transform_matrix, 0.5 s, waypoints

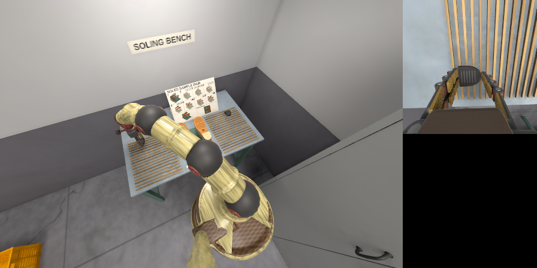R 680 379 64, 1 0 -100, -100 1 -1, 56. Base. Camera 45 170 956, 48 -22 -85, -41 -91 1
matrix: -0.008 -1.000 0.005 0.680 -1.000 0.008 0.000 0.379 0.000 -0.005 -1.000 0.064; gripper: 0.056
base: 0.000 0.000 0.000

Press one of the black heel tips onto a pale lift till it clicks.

matrix: -0.008 -1.000 -0.002 0.583 -1.000 0.008 -0.004 0.238 0.004 0.002 -1.000 0.152; gripper: 0.050
